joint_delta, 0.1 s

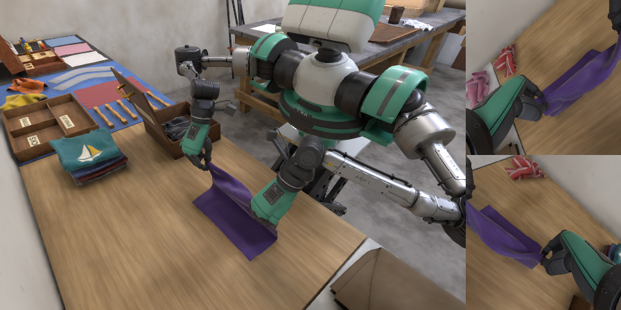R joints 93 56 -80 126 75 -80 65, 420 -105 128, -29 9 -95, 95 15 -27, 0, tips 12 47 121, 17 54 124, 7 45 63, -10 43 56, -22 42 51. L joints 70 59 -59 130 68 -85 58, 412 129 112, -27 -9 -96, -95 18 26, 0, tips 16 -45 121, 17 -56 124, 7 -45 63, -10 -43 56, -22 -42 51. Torso joints 223. Base. Camera 749 384 641, -51 -59 -63, -75 66 0

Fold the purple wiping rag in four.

R497520503553488491532501t509533478i508463474m500500500r500500500l500500500 L487527506548496506524500t506466477i508537475m500500500r500500500l500500500 B500500500
